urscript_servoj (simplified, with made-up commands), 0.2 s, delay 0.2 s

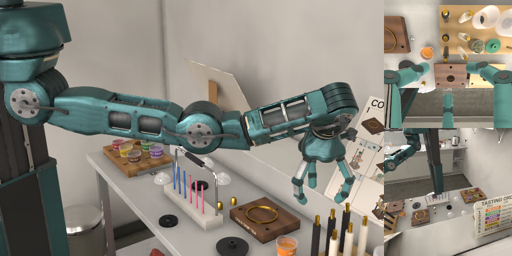R joints -30 73 36 42 -109 97, 549 356 237, 0 0 -100, 62 -79 1, 71, tips 0 -44 152, 38 22 152, -38 22 152. Torso joints 647. Base. Camera 859 -493 736, -57 74 -36, 80 60 -3
servoj([-0.5284, 1.2748, 0.6260, 0.7377, -1.9078, 1.6860])
rq_move(132)
set_thumb([0.000, -0.044, 0.152])
set_index([0.038, 0.022, 0.152])
set_middle([-0.038, 0.022, 0.152])
set_torso([0.647])
set_base([0.000, 0.000, 0.0000])

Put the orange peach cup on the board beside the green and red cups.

servoj([-0.5535, 1.2031, 0.7641, 0.7596, -1.9413, 1.7063])
set_index([0.037, 0.022, 0.152])
set_middle([-0.039, 0.022, 0.152])
set_base([0.000, 0.000, -0.0004])
